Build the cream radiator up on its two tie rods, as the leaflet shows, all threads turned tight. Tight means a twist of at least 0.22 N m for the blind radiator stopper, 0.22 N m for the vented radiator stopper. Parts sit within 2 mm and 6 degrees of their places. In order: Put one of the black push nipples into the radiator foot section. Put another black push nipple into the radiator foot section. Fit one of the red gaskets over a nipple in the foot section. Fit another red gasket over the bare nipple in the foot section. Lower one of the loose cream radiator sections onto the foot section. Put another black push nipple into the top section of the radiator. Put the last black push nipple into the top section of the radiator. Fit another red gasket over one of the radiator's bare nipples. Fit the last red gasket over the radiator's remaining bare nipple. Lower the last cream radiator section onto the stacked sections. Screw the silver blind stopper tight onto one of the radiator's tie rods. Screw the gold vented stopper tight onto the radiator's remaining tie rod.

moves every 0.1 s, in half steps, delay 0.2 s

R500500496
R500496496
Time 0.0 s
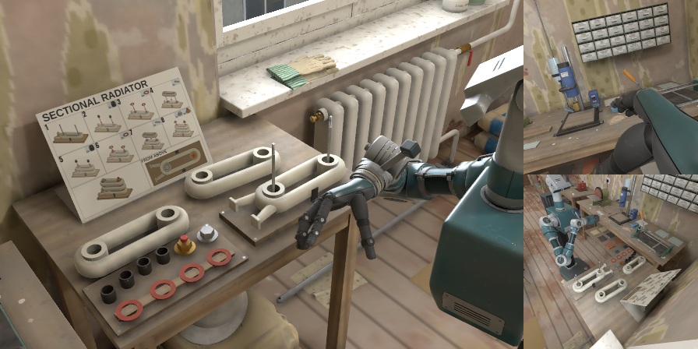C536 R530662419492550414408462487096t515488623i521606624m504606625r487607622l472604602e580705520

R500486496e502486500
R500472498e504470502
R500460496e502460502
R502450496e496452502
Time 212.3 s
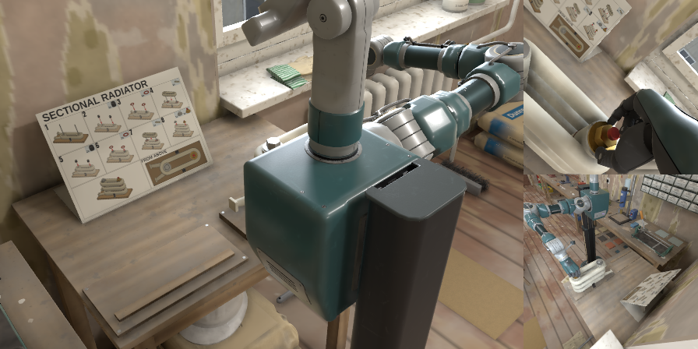C536 R543684567500600500422500562020t515521625i515571625m506543574r490540566l478539559e618620495

Rt500506499i501494499
Rt501519495i503481494m500500498r500500498l501500498
Rt503532488i505469487m500500497r500500497
Rt503535486i505466485m500500497l501500497
R498496496500510500500t503536485i506465484m500500497r500500497
R498496498500530500500t502535486m500500497r500500497l501500497
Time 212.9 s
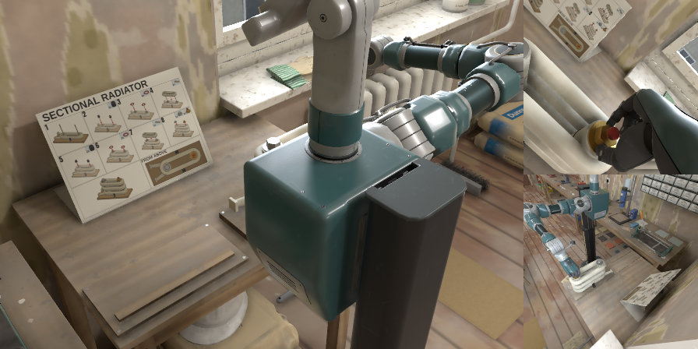C536 R543684567500600500422500563015t516525624i516567625m506543572r490540564l479539558e618620495

R498498496500544500500m500500497
R498498496500550500500m500500497r500500497l500501498
R500498498500552500500t507535486m500500497l500500498
R500498498500552500500
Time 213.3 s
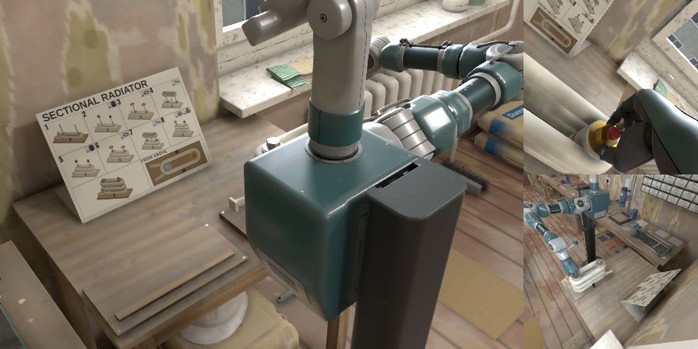C536 R543684567500600500435500576014t513526624i516566625m506544568r490540561l479539555e618619494

R500496498502552500500t512535486m500500497r500501498l500501498
R500496498502552500500
R500496498500546500500
R500496496500532500500t515535485i505468485m500501499r500501499l500501499
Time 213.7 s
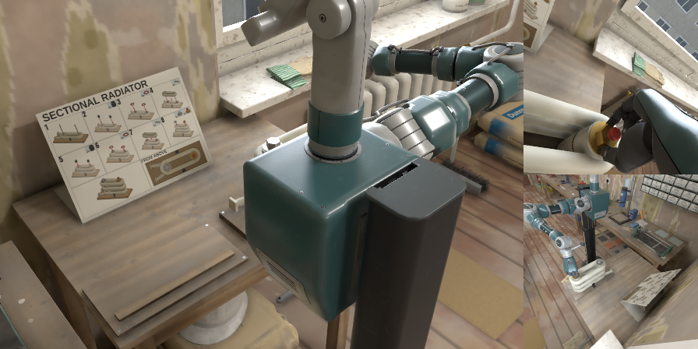C536 R543684567500600500467500594013t508526624i516565625m506544565r490540558l479540553e617621495

R498496496500522500500
R500496496500518500500
R500496496500518500500t517535485r499501499
R498496496500518500500
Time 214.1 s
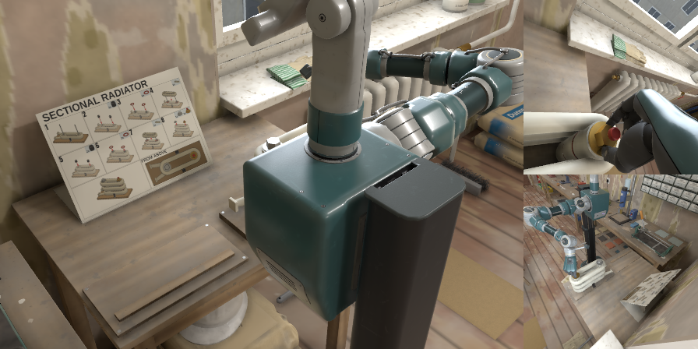C536 R543684567500600500491500600013t507527623i516565625m506544563r490541557l478541551e615625498

R498496496500518500500
R500496496500518500500t519536485r500501499
R500496496500520500500
R500496496500520500500
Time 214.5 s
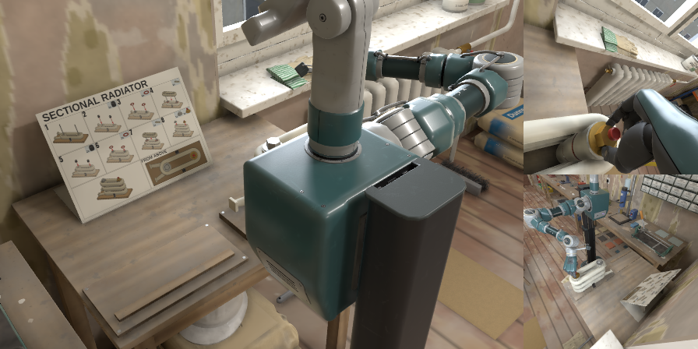C536 R543684568500600500503500600013t508527623i517565625m506545563r490542556l478541551e614627499

R498498496500520500500t520536485
R500498496500494500500
hold
Rt520537484i505469486
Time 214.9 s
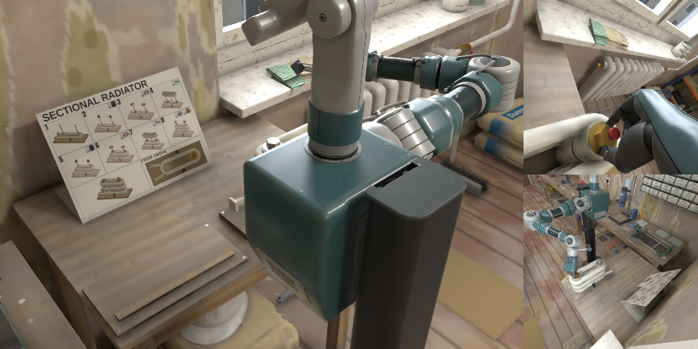C536 R543684568500600500515500599013t508527623i517565625m506545563r490543556l478541551e612630501

hold
hold
Rt510522494i503482494
R498496496t500502500i501498500
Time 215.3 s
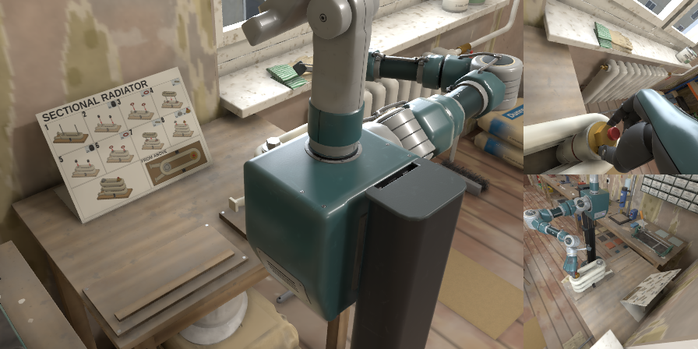C536 R543684568500600500508500600014t513526624i515565625m506545563r490543556l478541551e613628500

Rt499499500i501500500
Rt499499500i500501500
Rt500499499i500501499
Rt500498500i500502500
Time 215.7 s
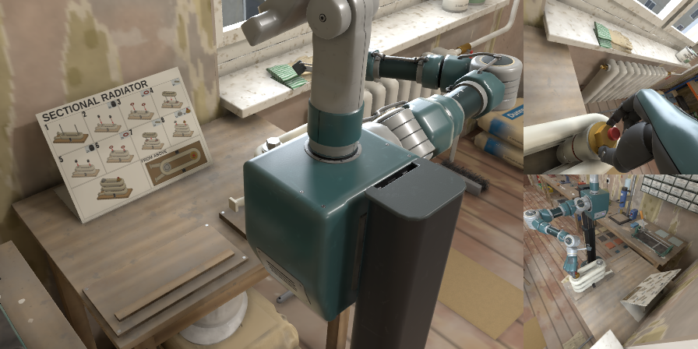C536 R543684567499600500509500600017t511524624i516567625m506545563r490543556l478541551e613628500

R500498498t501492500i500508500m500499504r500499502l500499502
Rt503489500i500515500m500499507r500498506l501498505
Rt503487500i500515500m500499507r500499504l500499504
Rt502492500i499508500m500500506r500498504
Rm500500504r500499505l500500502
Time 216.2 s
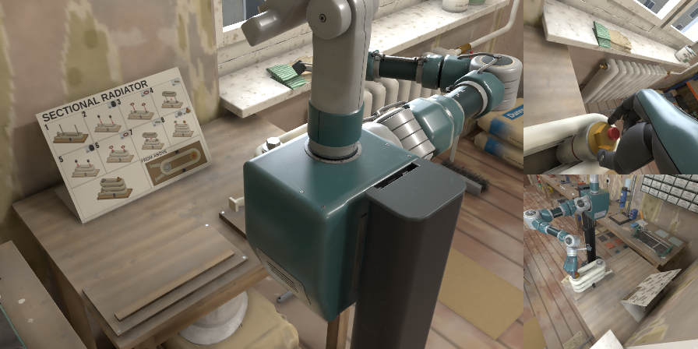C536 R543684567500600500509500600028t513517624i516576625m506543567r490541558l478540553e613628500

Rm500500503
hold
Rr500500502l500500502
R500496496
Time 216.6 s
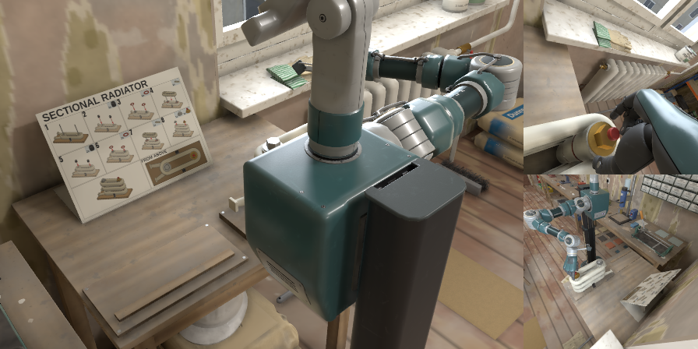C536 R543684567500600500509500600039t514509624i515584625m506543573r490540564l478540556e613628500

hold
R498490498l501500501
R498482498
R502468494
R507448486
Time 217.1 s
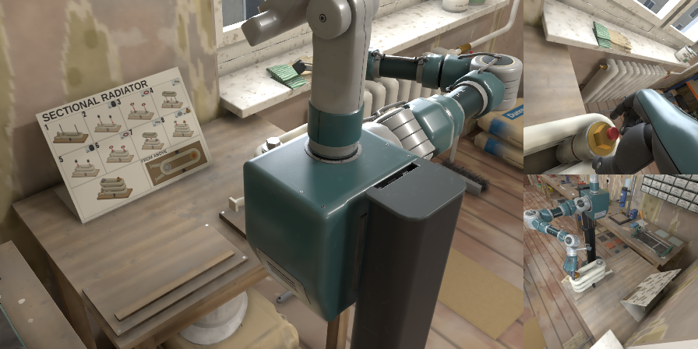C536 R543683567500600500509500600040t515509624i515584625m506543574r490540566l478540558e613628500

R516436479502500506500
R524434468503500518500
R535442456502500528500
R544446447504500534500
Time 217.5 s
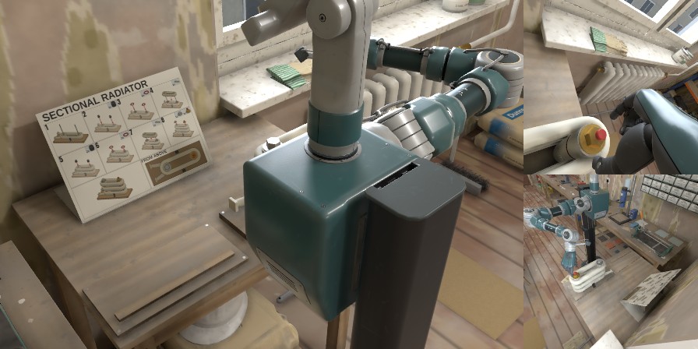C536 R544674566498600501509500600040t515509624i515584625m506543574r490540566l479540559e616624498

R544452445504500532500
R540460451502500528500
R531470460502500524500
R524478472501500518500
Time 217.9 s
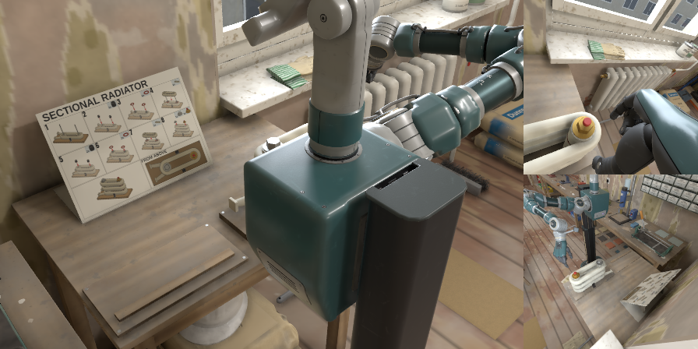C536 R552662556476597503510499600040t515509624i515584625m506543574r490540566l479540559e625603477

R513486481501500510500
R505494492
hold
hold
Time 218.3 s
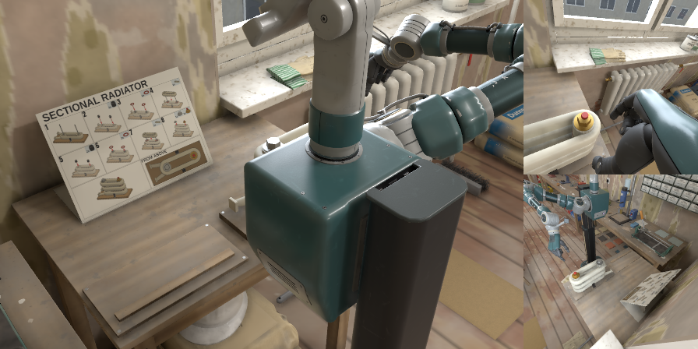C536 R557657550463593504510500599040t515509624i515584625m506543574r490540566l479540559e629597463

hold
hold
hold
hold
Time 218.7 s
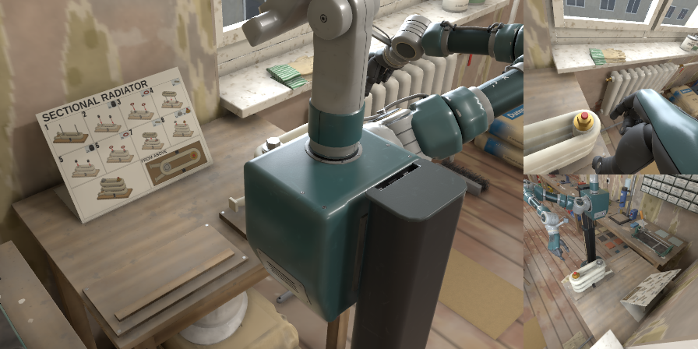C536 R557657550463593504510499599040t515509624i515584625m506543574r490540566l479540559e629597463

hold
hold
hold
hold
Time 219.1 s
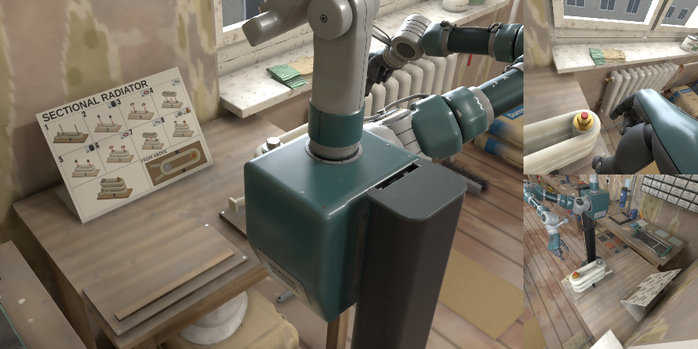C536 R557657550463593504510499599040t515509624i515584625m506543574r490540566l479540559e629597463

hold
hold
hold
hold
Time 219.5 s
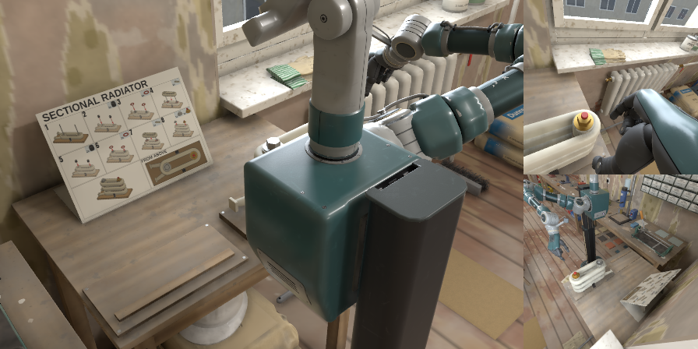C536 R557657550463593504510499599040t515509624i515584625m506543574r490540566l479540559e629597463

done
